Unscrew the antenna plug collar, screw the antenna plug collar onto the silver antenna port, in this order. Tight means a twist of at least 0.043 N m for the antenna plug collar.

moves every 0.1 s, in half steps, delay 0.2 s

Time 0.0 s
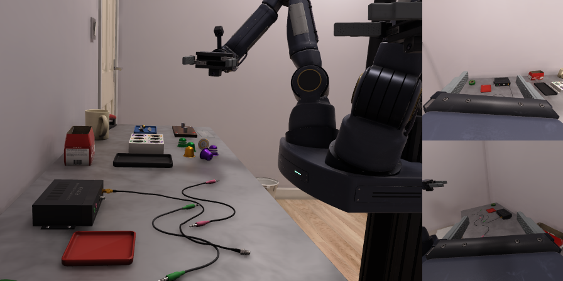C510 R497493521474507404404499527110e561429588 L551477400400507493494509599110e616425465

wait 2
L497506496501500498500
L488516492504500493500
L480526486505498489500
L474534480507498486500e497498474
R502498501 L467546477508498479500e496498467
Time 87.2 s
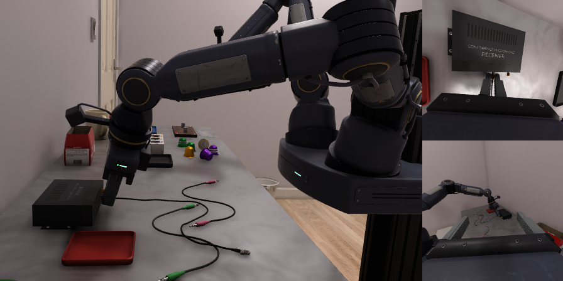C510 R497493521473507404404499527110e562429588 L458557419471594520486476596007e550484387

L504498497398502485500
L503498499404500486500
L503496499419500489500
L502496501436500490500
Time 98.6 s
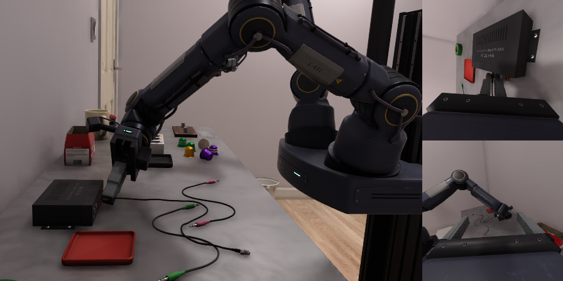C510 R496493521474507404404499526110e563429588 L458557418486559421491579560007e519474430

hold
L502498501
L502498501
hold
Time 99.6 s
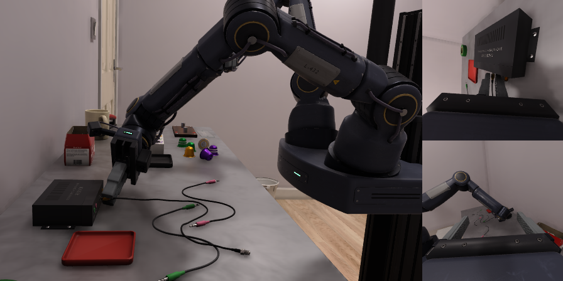C510 R496493521474507404404499527110e563429588 L458557418486556418492582557018e518475431

hold
hold
L502500501516500504500
L502500501538500505500
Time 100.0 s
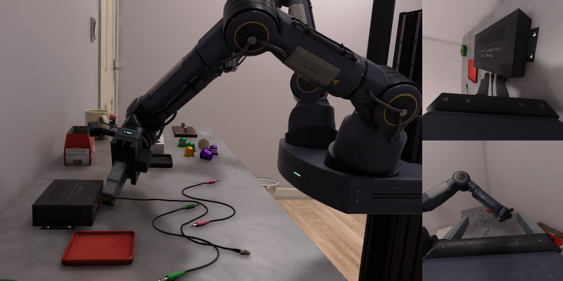C510 R496493521474507404404499526110e562429588 L458557418486556418492582557014e518475431

L502502501563500509500
L504502502588500512500
L503502504600500514500
L502500505606500515500
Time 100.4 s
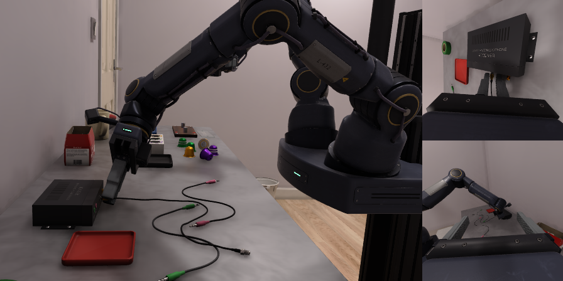C510 R496493521474507404404499526110e562429588 L458557419483579441489558581014e524471421

L500498504610498517500e596568369
L498496504608498516500
L498496504604500516500
L499496502599500516500
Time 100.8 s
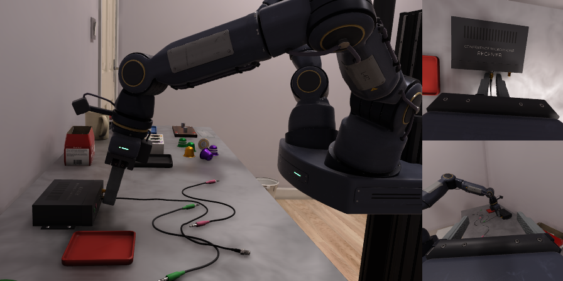C510 R497493521474507404404499526110e562429588 L459557420473596512485484598014e544474395

L500496500584500515500
L502496501565500512500e526622484
L501498503541500507500
hold
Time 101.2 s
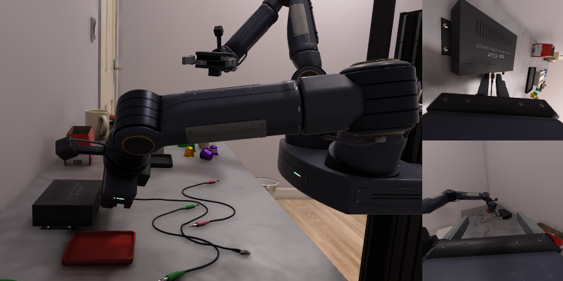C510 R496493521474507404404499526110e563429588 L458557420465566567490427567014e556503380

hold
L504498502
L502498501500500500494
L502498501
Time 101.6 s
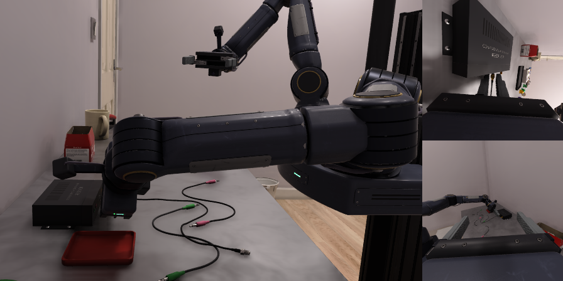C510 R496492521474507404404499526110e563430587 L458557420463556574492419557014e557513380

hold
hold
L502498501500500500497
hold
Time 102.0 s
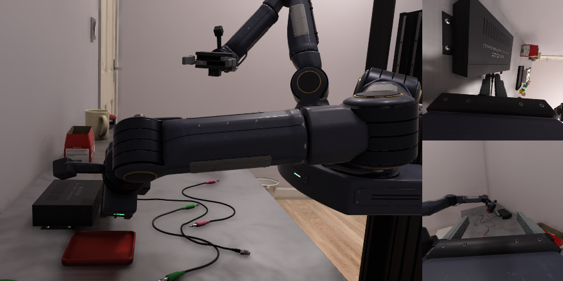C510 R496493521474507404404499527110e563430587 L458557420463556574492418557009e557513380

hold
L502498501483500498497
L502500501462500495500
L502502501436500490500
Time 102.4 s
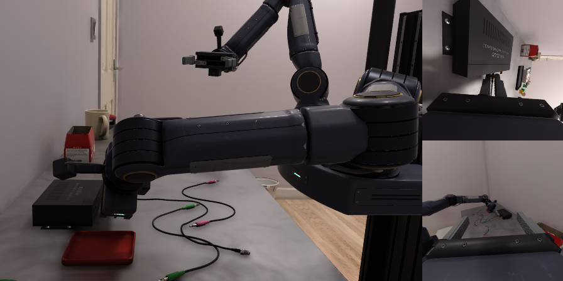C510 R496493521474507404404499527110e563430587 L458557420463557574492419558008e557513380

L502502501415500487500
L503502499402500485500e441356565
L503502499396502484500
L503502499398502485500
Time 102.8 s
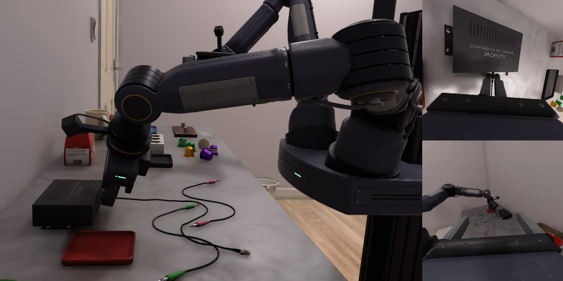C510 R497492521473507404404499527110e563430588 L458557419469589534486461591008e553491383

L503500499395502486500
L503498499400500486500e405484625
L503496499406500487500
L502496501423502489500
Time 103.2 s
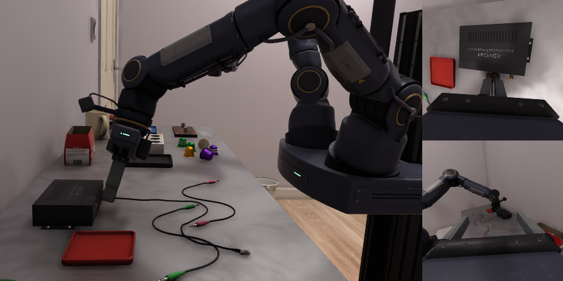C510 R496493521473507404404499527110e562429588 L458557418480589459487539591008e535469407

L502496501442502491500
L501496503465500494500
L501496503486500497500
hold
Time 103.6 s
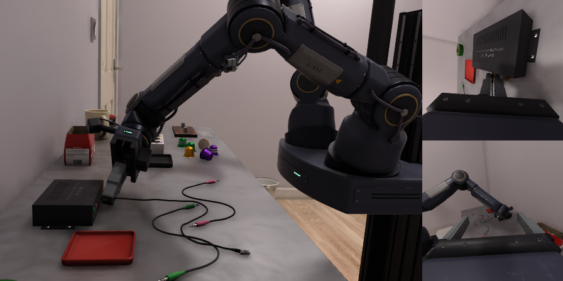C510 R496493521474507404404499526110e563429588 L458557418485558420491580559008e519474429

hold
L502498501500500500500
hold
hold
hold
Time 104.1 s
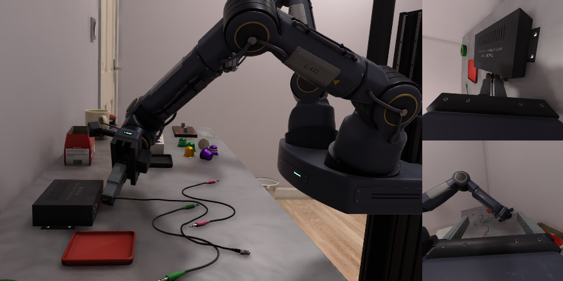C510 R496493521473507404404499527110e563429588 L458557418486556418492582557008e518475431

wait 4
L503498499500500500507
hold
hold
hold
L502500501502500501500
L501500503525500503500
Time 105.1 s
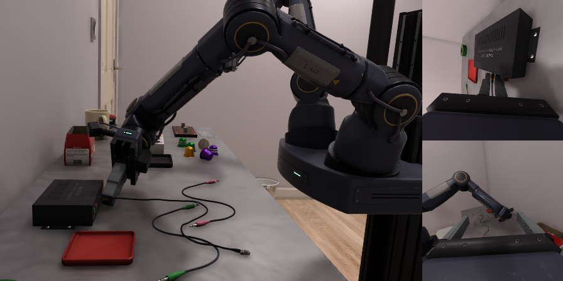C510 R496493521474507404404499527110e562429588 L458557418486556418492582557015e518475431

L503500504555500507500
L504502502579500512500
L503502504594500513500
L501500503589500513500
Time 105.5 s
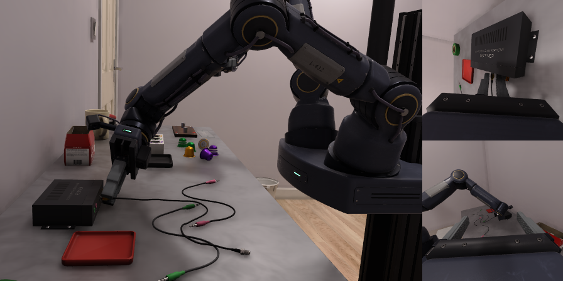C510 R496493521474507404404499526110e562429588 L458557418485570430490569571015e522472424

L499496502576500513500
L498496504547500508500
L500496500521500503500
L501500503
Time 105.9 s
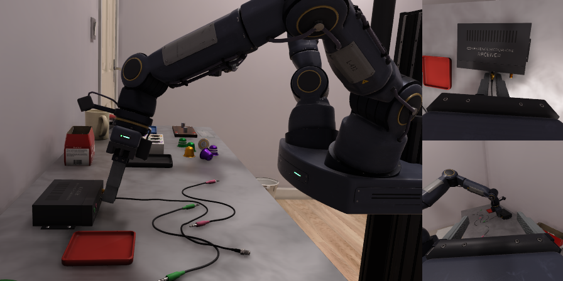C510 R497493521474507404404499526110e562429588 L458557419477596483486514598015e539470402

hold
hold
hold
L503498499
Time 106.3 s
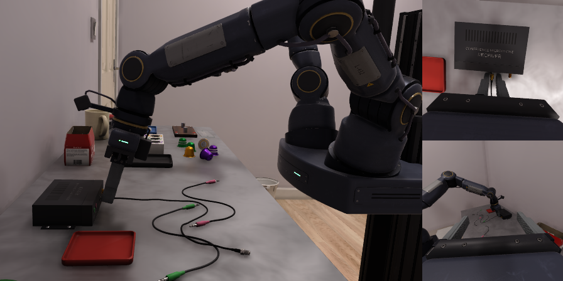C510 R496493521474507404404499526110e562429588 L458557419475597491486505599015e541471399

L504498497
hold
hold
hold
L502498501500500500494
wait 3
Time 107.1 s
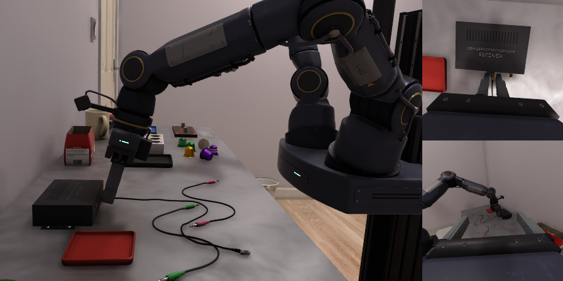C510 R496493521474507404404499527110e562429588 L458557419475597491486505599015e541471399

L502498501500500500497
hold
hold
hold
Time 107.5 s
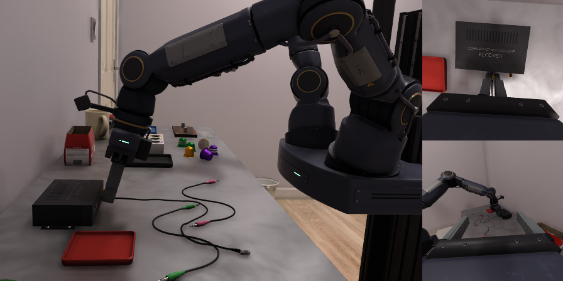C510 R496493521474507404404499527110e562429588 L458557419476597491486505599008e541471399

L503500499481500497500
L501500498460500496500
L502500496444500492500e447488566
L501500498438500490500
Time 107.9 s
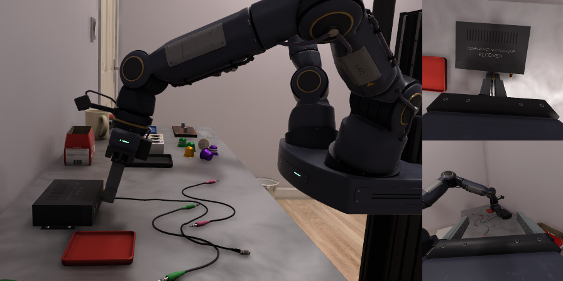C510 R497492521474507404404499527110e562429588 L458557419476596487486510598008e540470401

L501498498444500492500
L501496498453502495500
L501496498472502497500
hold
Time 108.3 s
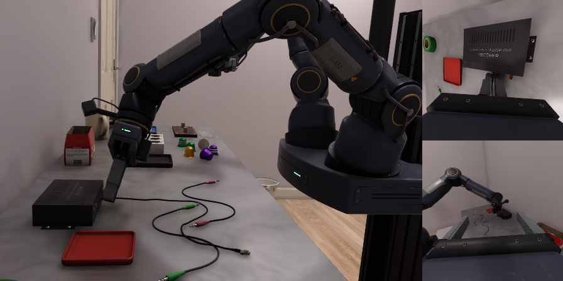C510 R496493521474507404404499526110e562429588 L458557418482584448487550586008e529469416

hold
L502498501500500500514
hold
hold
hold
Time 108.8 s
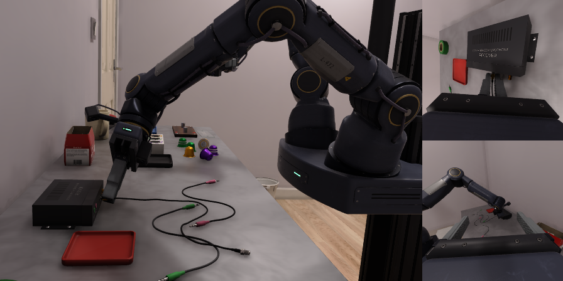C510 R496493521473507404404499527110e563429588 L458557418483577439489560579008e526469420

hold
hold
L502496501
L505490507
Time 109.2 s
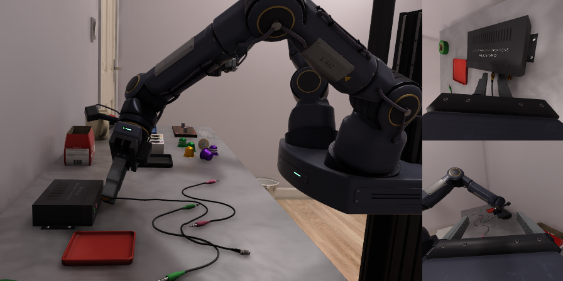C510 R496493521473507404404499527110e563429588 L458557418483577439489560579022e525469420

L511478514
L514458521500504504500
L517436524502506510500
L526422520503508513500
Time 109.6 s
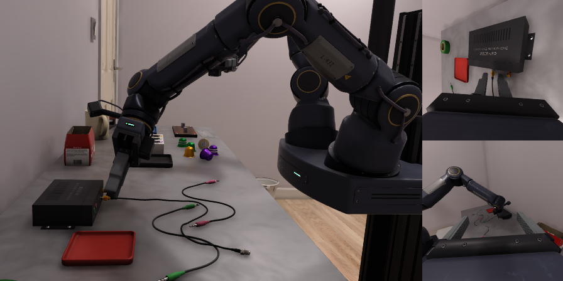C510 R496493521474507404404499526110e563429588 L460554420482577439489560579022e526468420

L537422511502508514500
L542432505501508512500
L538450499500506509500
L523470498502504505500e531480486
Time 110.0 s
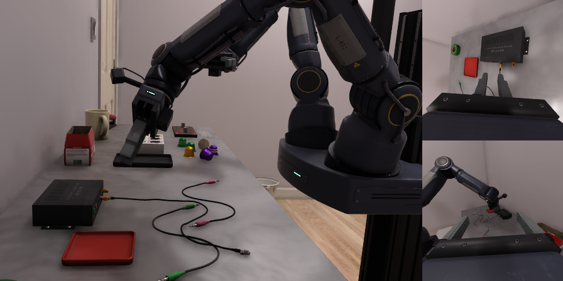C510 R497493521474507404404499526110e563429588 L466538424471575441488558580022e536455419

hold
hold
hold
hold
